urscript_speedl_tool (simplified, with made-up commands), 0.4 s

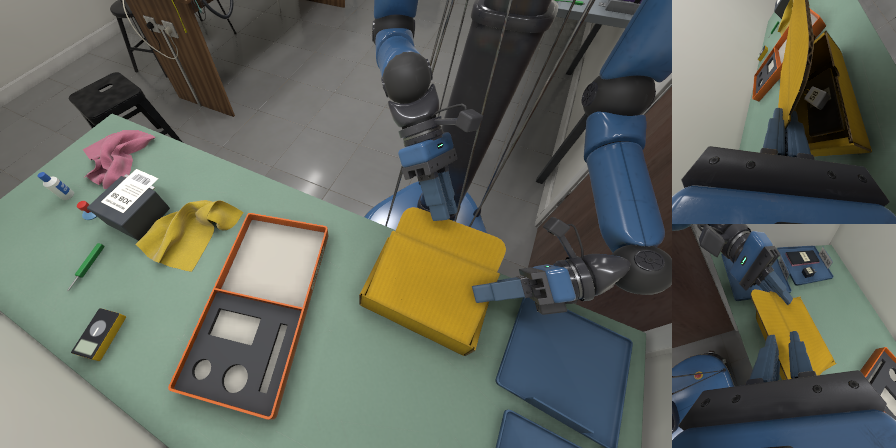R 160 457 306, 29 67 -68, -66 -37 -65, 18. L 221 538 187, -94 35 -2, 30 85 44, 7. Base. Camera 650, -5 85 53, 100 6 0

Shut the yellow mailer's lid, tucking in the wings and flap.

right: speedl(in_tool([0.121, -0.072, 0.119, 0.00, 0.00, 0.00]), a=5)
right: rq_move(205)
left: speedl(in_tool([0.000, 0.000, 0.000, 0.00, 0.00, 0.00]), a=5)
left: rq_move(255)
set_base([0.000, 0.000, 0.000])
